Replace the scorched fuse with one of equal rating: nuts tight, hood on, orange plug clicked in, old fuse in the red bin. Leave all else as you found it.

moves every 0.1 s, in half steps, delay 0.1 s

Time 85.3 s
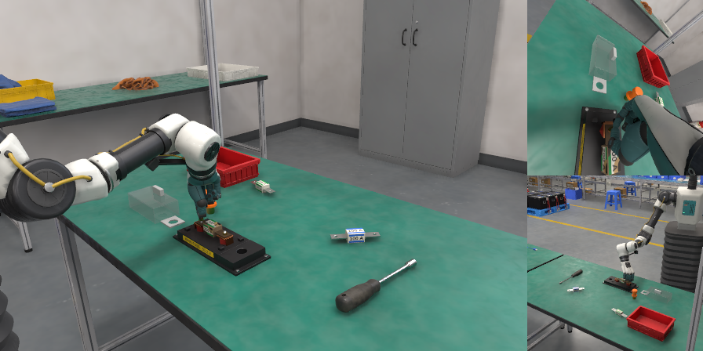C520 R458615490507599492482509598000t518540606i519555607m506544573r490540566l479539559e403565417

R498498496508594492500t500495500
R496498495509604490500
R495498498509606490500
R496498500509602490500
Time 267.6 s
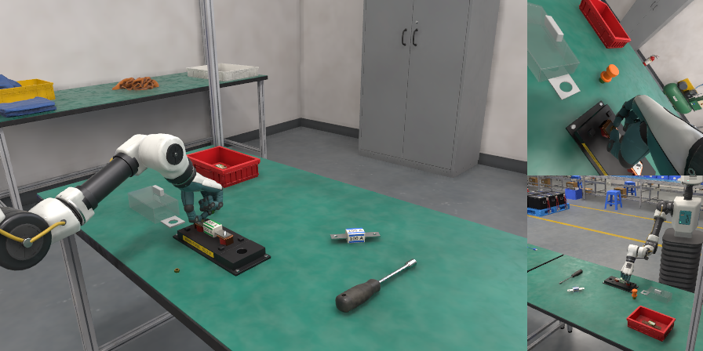C520 R458617489508599491559503581000t517536606i519557608m506544567r490541560l478540555e388585417

R493498499508602488500t501509496i502490494m500501499l500500499
R494498501508602488500
R494498501507600491500t502510495i503489493m500501498r500500499l501501498
R494498502509604490500
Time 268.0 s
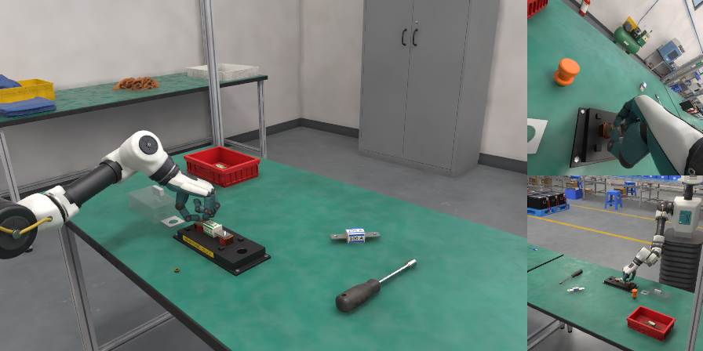C520 R457617488508599491598494517000t517537606i519557608m506545566r490542559l478540553e378584426

R494498502507582491500t501505497i500493496l500500499
R496498502501540493500t501500500i494500500m500500501r500500501l500499501
R498498501496486500500t501497500i494504501
R497498499493436505500t501497501i497504500l500500501
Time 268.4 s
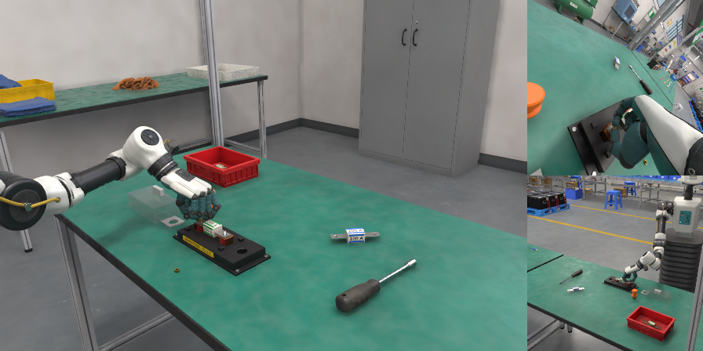C520 R457617489509599491596489473000t516536606i521556608m506545565r490542558l478540553e379576436

R498498496491408508500t500497500
R501496497491400508500t500500499
R503494501493400509500t500501499i499500500
R501494502491398510500t500501500i499501500m500499502r500500501l500500501
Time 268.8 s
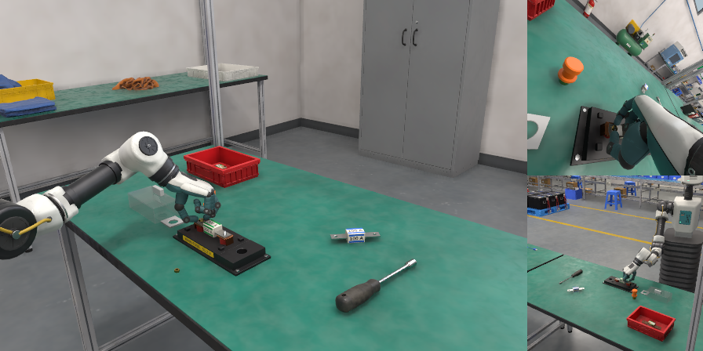C520 R457618489508599490592496539003t517534605i519560608m506545566r490542559l478541553e378585426

R501496502491396510500t500500501m500499505r500498503l501498503
R502496504491392510500m500499505r500498503
R500494504493392509500t501504501i501495500m500500507r500499506l501499505
R497494503492392512500t501500500
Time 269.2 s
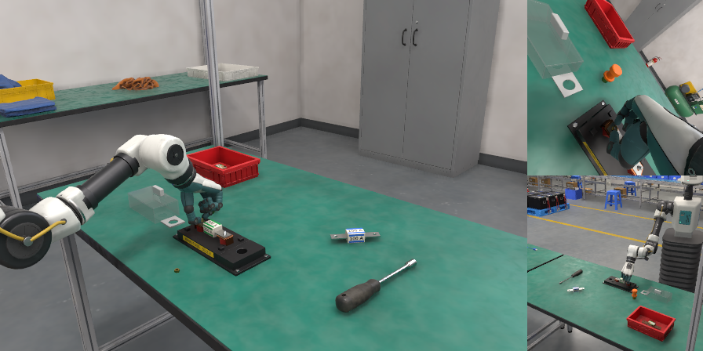C520 R458618489509599489538507592003t517534606i518561608m506543570r490540562l479539556e388585418

R497494503492400512500i501495500m500500503
R499494503497440508500t500501499i500498499
R500494500501488502500t500507497i501495497m500500498r500500498l500500498
R498496496503544497500t500505498i500497498m500500497r500500497
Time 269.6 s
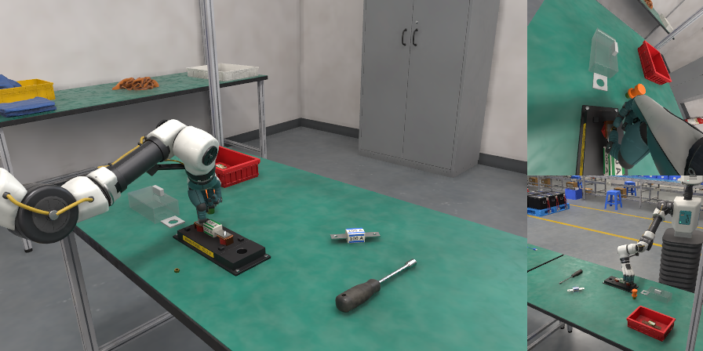C520 R458618490509599490482511598000t518534606i519556608m506543574r490540566l479539559e401575420

R498496494508586492500m500500497l500500498
R496496495511604491500i501495497m500500497r500501498l500501498
R496496495511608489500t501504499i501494497m500500497r500501498
R495498498509608490500t501505498i501493496m500500497r500501498l500501498
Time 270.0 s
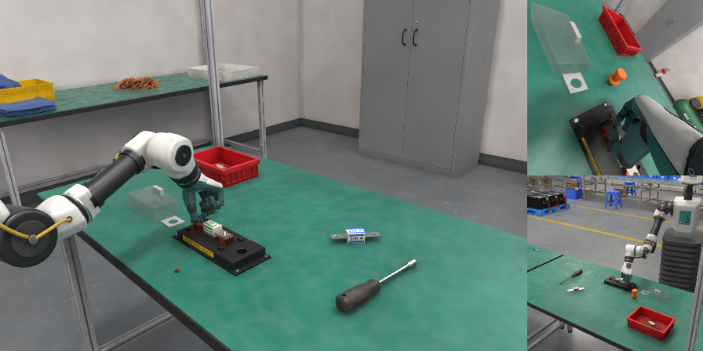C520 R458617489508599491543505590000t517536606i519557608m506544570r490541563l479540557e392584417

R495498498509606490500r500500498
R493498499508602488500t501506497i502492495m500500498l500500498
R494498501508600488500t501507497i502491495r499501498
R494498501509600490500m500500498l500501499
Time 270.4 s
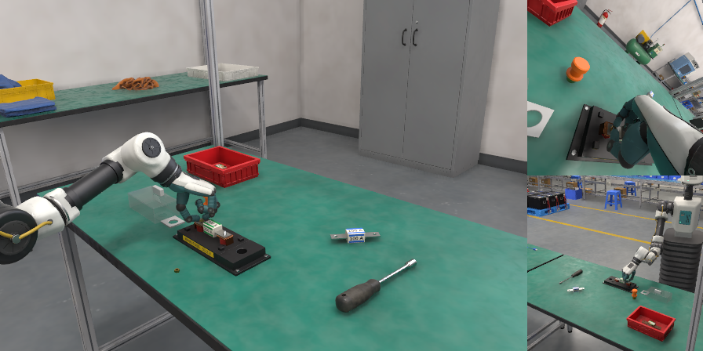C520 R457617489508599491594495534000t517536605i519557608m507544567r490541560l478540554e379586424

R494498502509600490500t501508497i501490494r500501498l500501499
R494498502505578491500t501504498i501495497r501500500
R496496502501538493500t501500500i501500500m500500501l500499501
R496498502497488499500t501497500i500502500r500499501l500499501
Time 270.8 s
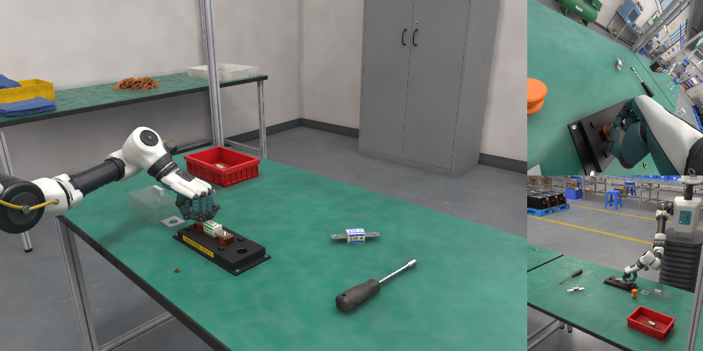C520 R457617489509599491596489473000t517536606i519557609m507544566r490542559l478541553e379577436

R498498501492438508500t501497501i500503500
R499498498489408511500t500499500
R501496497491400510500
R500496500493402509500
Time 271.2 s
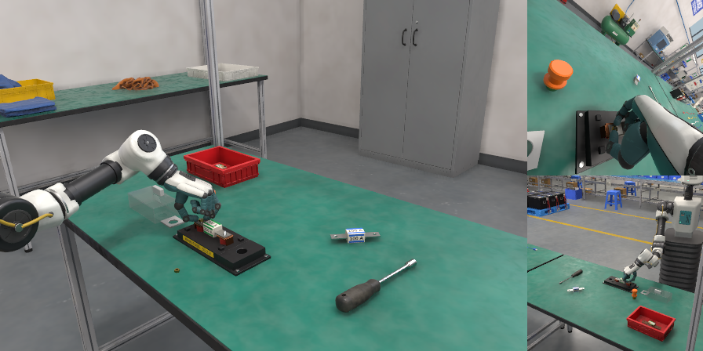C520 R457618489508599490597494522002t518534606i519559609m507544567r490541560l478540554e377583429

R501496502493402509500i500501500
R501496502491400510500t500499500m500500504r500500502l501500502
R501494502491396510500i499501499m500500505
R499494503491392510500t500504501i500494499m500500506r500499506l501499505
